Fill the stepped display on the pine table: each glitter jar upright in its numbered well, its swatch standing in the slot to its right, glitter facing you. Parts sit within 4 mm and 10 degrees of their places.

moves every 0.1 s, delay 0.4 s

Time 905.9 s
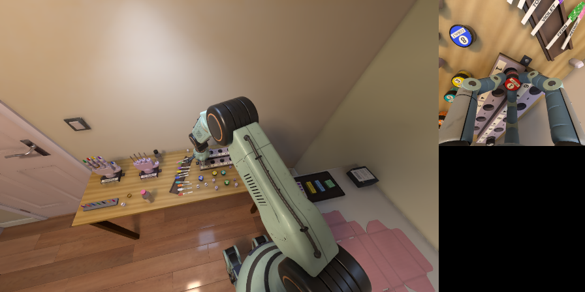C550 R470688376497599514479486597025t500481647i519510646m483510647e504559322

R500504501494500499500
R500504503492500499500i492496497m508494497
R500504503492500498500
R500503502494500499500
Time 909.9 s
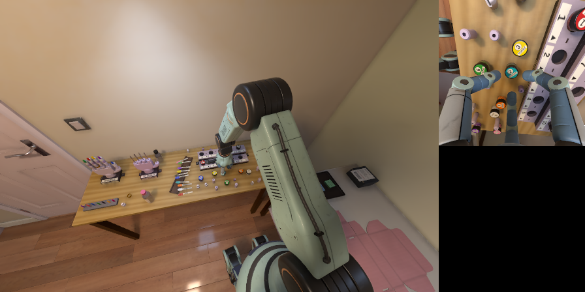C550 R502686362500600500513500599042t500471647i525514646m475515647e519548322

R500508500
R500505500
hold
hold
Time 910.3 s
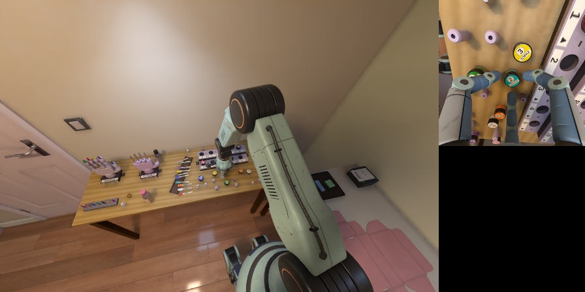C550 R502692361500600500513500599042t500471647i525514646m475515647e518552324

R500500500t500505500i496498500m505497500
hold
Rt500505500i496498500m505497500
Rt500505500i496497500m505497500
Rt500505500i496497500m505497500
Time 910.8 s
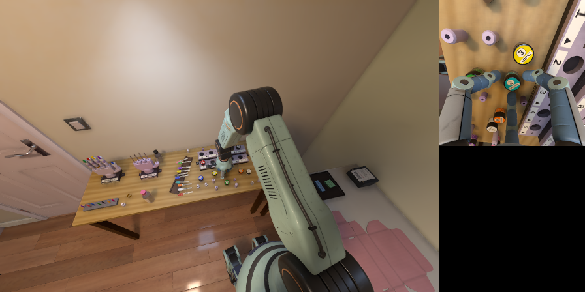C550 R502694361500600500513500599042t500471647i525514646m475515647e518554325

Rt500505500i496497500m505497500
Rt500501500i499500500m501499500
Rt500504498i495498498m505497497
Rt500507497i491495496m509495495
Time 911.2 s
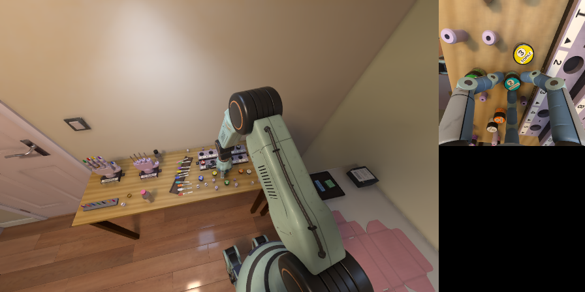C550 R502694361500600500513500599029t500478647i520512647m481511647e518554325

Rt500509496i488493494m512493494
hold
hold
R500495500m511494495
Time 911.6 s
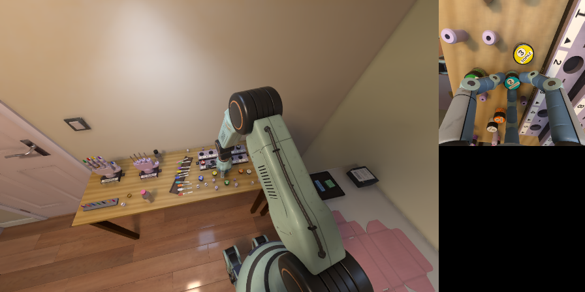C550 R502694361500600500513500599025t500480647i519511647m483510647e518554325

R498488502501499500500
R494479507502496500500
R489473513503492500500
R481474523505488500500
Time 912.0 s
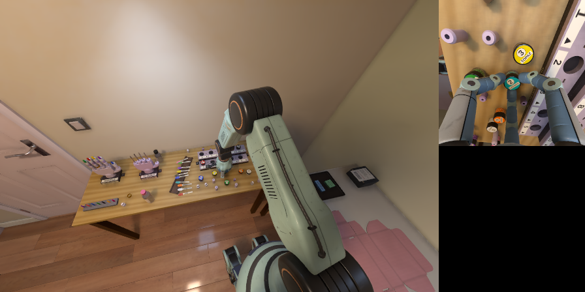C550 R502694361500600500513500599024t500480646i518510646m483510646e518553325

R475479530506484500500
R473493531506483500500
R476505528506485500500
R482511521505490500500
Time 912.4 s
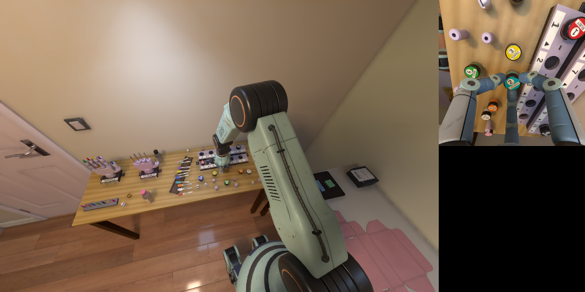C550 R497683368499600505502495600024t500480646i518510646m483510646e517548321

R489511513503495500500
R496507505502498500500
R499502501
hold
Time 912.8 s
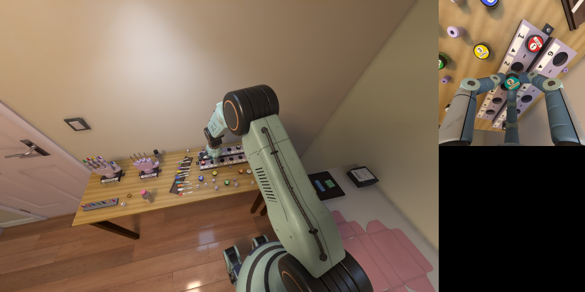C550 R487683379498599512481487597024t500480646i518510646m483510646e513553323

hold
R500503500
R500506499
R500508498
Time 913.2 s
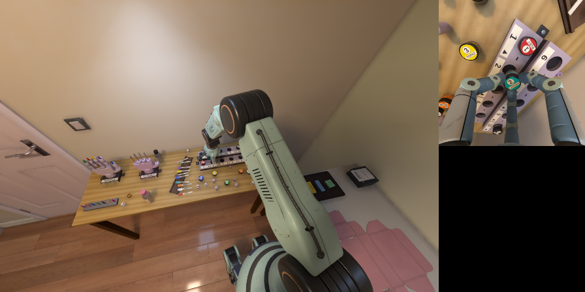C550 R485685381497599514479486597024t500480646i518510646m483510646e512555324

R501507498
R501505498
R500504498
R500504499498500500500
R500504500497500500500
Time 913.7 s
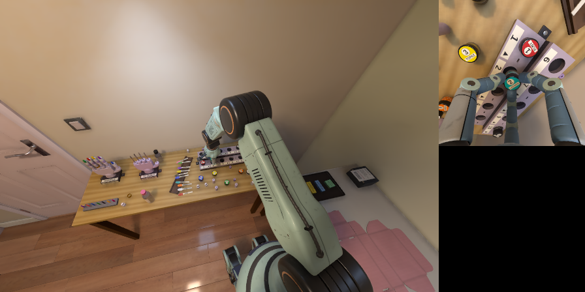C550 R485688380497599514479486597024t500480646i518510646m483510646e512557324

R500504502495500499500
R500504502492500498500
R500503503492500499500
R499503502494500499500
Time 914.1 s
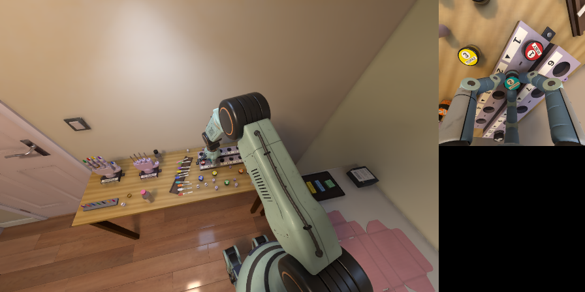C550 R485689380497599512479487597024t500480646i518510646m483510646e512559325

R499501501496500499500
hold
R500501501500500500500
hold
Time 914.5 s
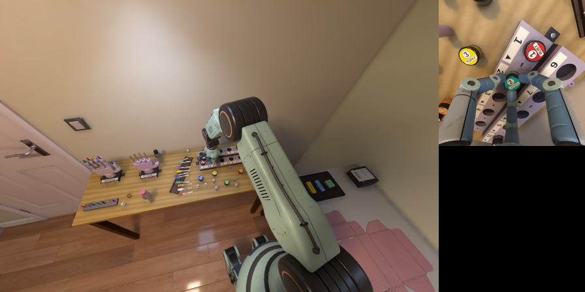C550 R486691380499600502479498598024t500480646i518510646m483510646e512564327

Rt500506497i492496496m508496496
Rt500502499i497499499m503499499
Rt500499500i501501500m499501500
Rt500497500i503502500m497502500
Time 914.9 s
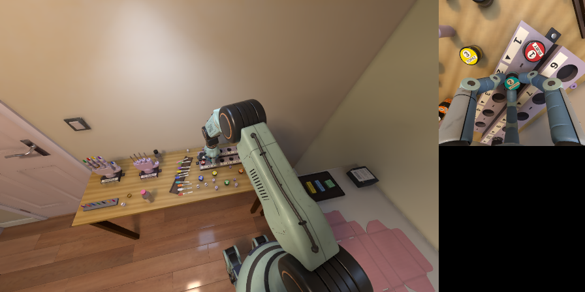C550 R485691380500600500479500598024t500480646i518510646m483509646e512564328

Rt500496500i504503500m496503500
hold
hold
hold
R500500500i503503501m497502501
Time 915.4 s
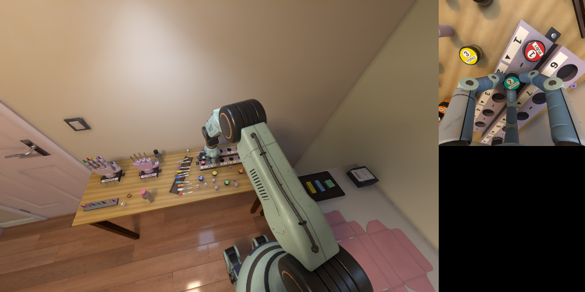C550 R485691380500600500479500598029t500476647i520510646m481510646e512564328

R500496500m497503501
R500490500t500497500i506505501m493505501
R501481495500497500500t500496500i505505501m495504500
R502473488500493500500i502502500m497502500
R503473477500488500500i499500500
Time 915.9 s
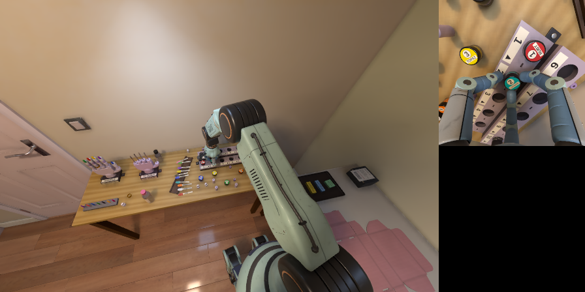C550 R485691380500600500479500598034t500475647i523512646m479511646e512564327

R504479468500484500500
R505493465499483500500i499499500
R506506467499484499500
R504513476499489499500
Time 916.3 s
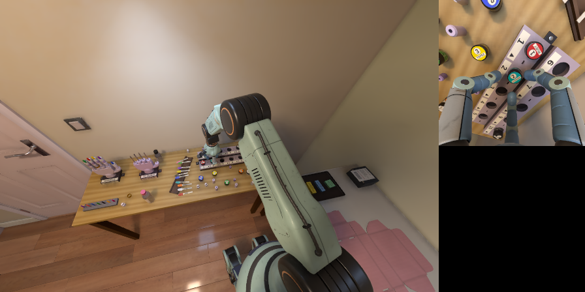C550 R486682377500600501472499596044t500471647i527516647m474515647e513553323

R502512487500494500500
R501507495
R500502499499499500500
hold
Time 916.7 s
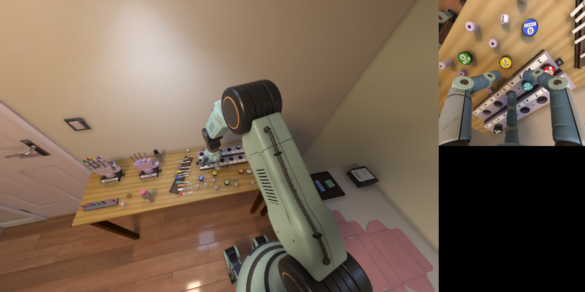C550 R488680362500600500450500586043t500471647i526515647m474515647e513547319

R500500500500500500500
hold
hold
R500504500
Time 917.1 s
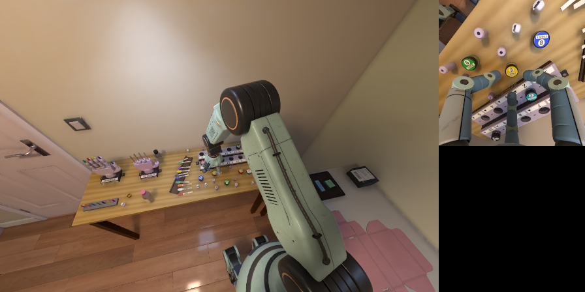C550 R489683360500600500446500584043t500471647i526515647m474515647e513547319

R500509500
R501514499
R501517500
R500518500
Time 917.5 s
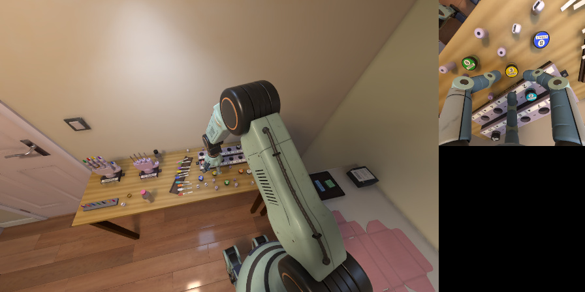C550 R489683360500600500446500584043t500471647i526515647m474515647e513548319

R500517500
R500512500
R500507500
hold
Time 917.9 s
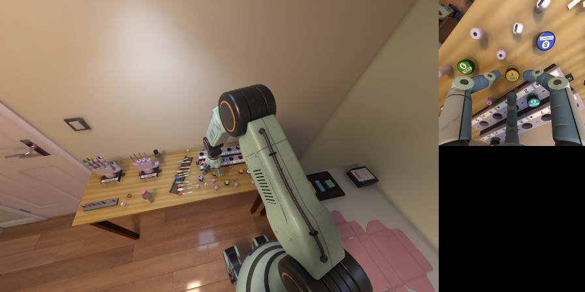C550 R489689360500600500447500585043t500471647i526515647m474515647e511553322

hold
R500500500t500505500i495497500m505497500
hold
Rt500505500i495497500m505497500
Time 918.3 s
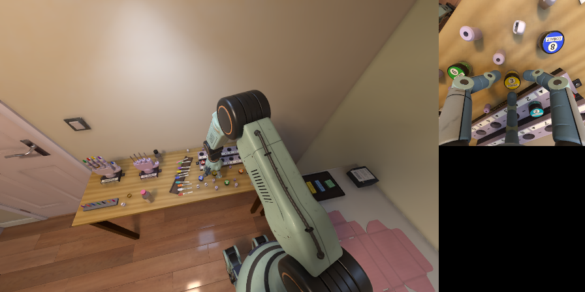C550 R489694360500600500447500585043t500471647i526515647m474515647e511555323

Rt500505500i495497500m505497500
Rt500505500i495497500m505497500
Rt500505500i495497500m505497500
Rt500505500i499500500m501499500
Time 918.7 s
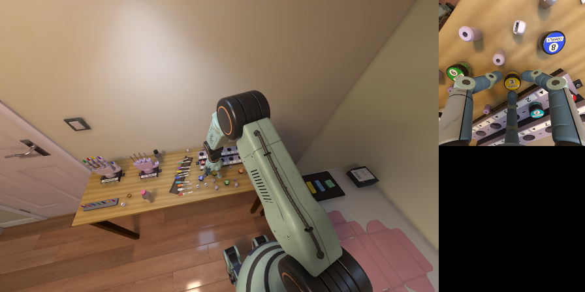C550 R489694360500600500447500585035t500475647i522513647m478513647e511555323

Rt500503499i495497498m505497498
Rt500506497i491495495m509495495
Rt500508495i487492493m513492493
Rt500508496i488493494m512493494
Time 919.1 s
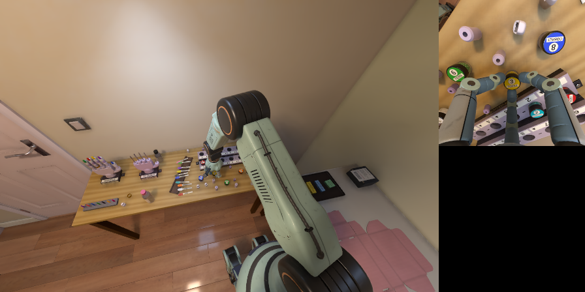C550 R489694360500600500447500585026t500480647i518511648m481511648e511555323

hold
Ri489494495
hold
hold
R500495500
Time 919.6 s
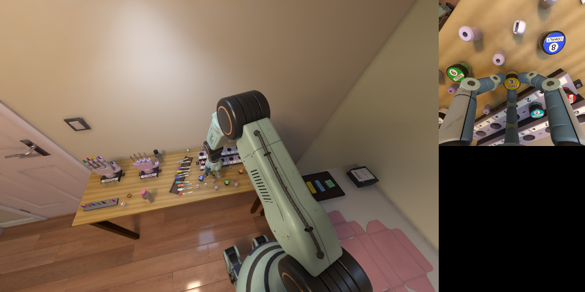C550 R489694360500600500447500585024t500480646i518510646m482510647e511555323

R501489502500501500500
R505479509501504501500
R509472517503508501500
R514473527505513502500
R518479536506516502500
R518493538506516502500
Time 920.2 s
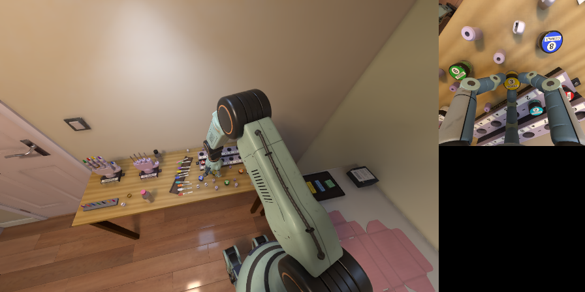C550 R489691361500600500448500585024t500480646i518510646m482510647e512552322

R517505535506515502500
R513511525504511501500
R507510515503506501500
R503506507
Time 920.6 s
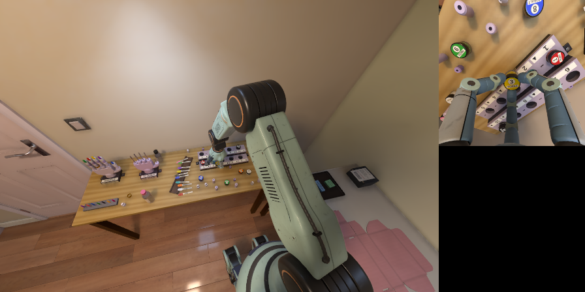C550 R495680374497600508466492594024t500480646i518510646m482510647e518549322

hold
hold
hold
hold
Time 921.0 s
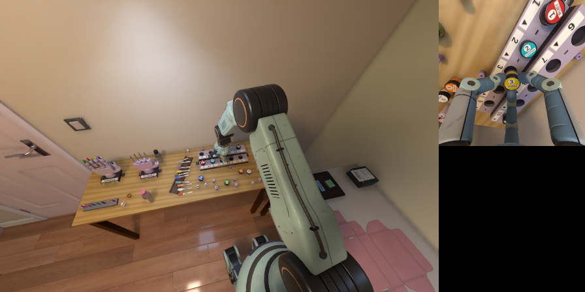C550 R500684383497599513479486597024t500480646i518510646m482510647e520553326

R500504500
R500508499
R500509499
R500507499
R500506498
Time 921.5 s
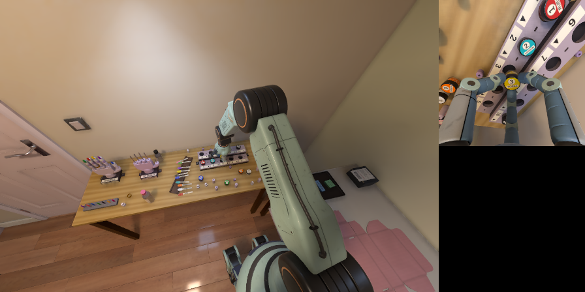C550 R500685384497599514479486597024t500480646i518510646m482510647e520554326

R500505498
R500504498499500500500
R500503499497500499500
R500503501494500499500
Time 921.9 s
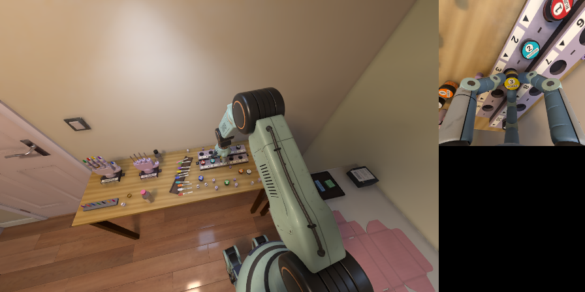C550 R500688383497599514479486597024t500480646i518510646m482510647e520556327

R500504503492500498500
R500504503492500498500
R499502503494500499500i488495495
R500501501497500500500
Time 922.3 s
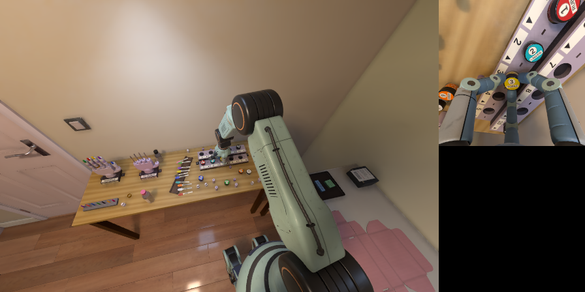C550 R500690383498600509479490597024t500480646i517510646m482510647e520558328

R500501500499500500500
hold
hold
Rt500504499i494497498m506497498
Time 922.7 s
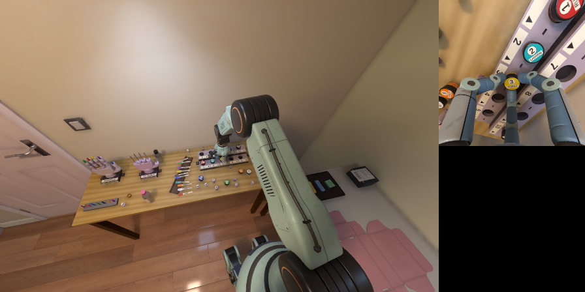C550 R500691383500600500479499598024t500480646i517510646m482510647e520562330

Rt500501500i500500501m501500500
Rt500498500i502501500m498501500
Rt500496500i503502500m497502500
R500501501i503502499m497502499
Rm497502500
Ri503502500
Rm497503501
R500498501i503503501m497503501
